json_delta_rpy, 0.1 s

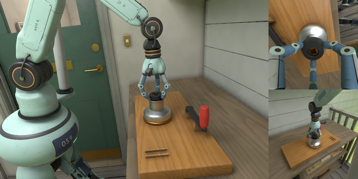R 428 150 153, 0 0 -100, -89 46 0, 58, tips 0 -37 146, 32 19 146, -32 19 146. Camera 587 -465 414, -36 87 -34, 93 34 -11

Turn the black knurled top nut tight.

{"arm": {"rotation": {"roll": 0.0, "pitch": 0.0, "yaw": 9.0}, "grip": 0.35, "thumb": {"thumb_x": 0.0, "thumb_y": 0.8, "thumb_z": 1.0}, "index": {"index_x": 2.0, "index_y": 1.0, "index_z": 1.0}, "middle": {"middle_x": -1.0, "middle_y": 1.0, "middle_z": 1.0}}}
